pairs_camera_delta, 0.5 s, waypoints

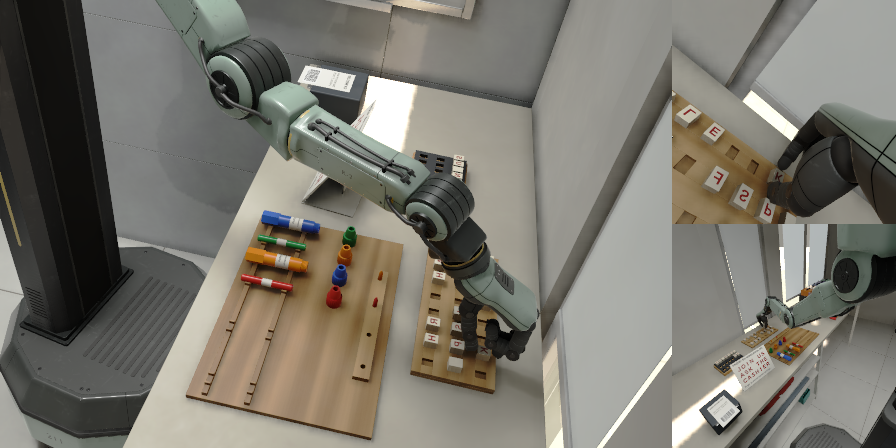R 224 180 986, -14 80 59, 97 24 -10, 9, tips 20 36 149, 21 76 150, 8 53 89, -13 49 80. Base. Camera 805, 11 -74 -67

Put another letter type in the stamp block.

position x=+0 y=+3 z=+2 rotation rx=+0.0 ry=+0.1 rz=+0.0 grip=-9 thumb thumb_x=+0 thumb_y=+9 thumb_z=-2 index index_x=+1 index_y=-8 index_z=-2 middle middle_x=+0 middle_y=+0 middle_z=-3 ring ring_x=+0 ring_y=+0 ring_z=-2 | base forward=+0 left=+0 turn_left=+0.0
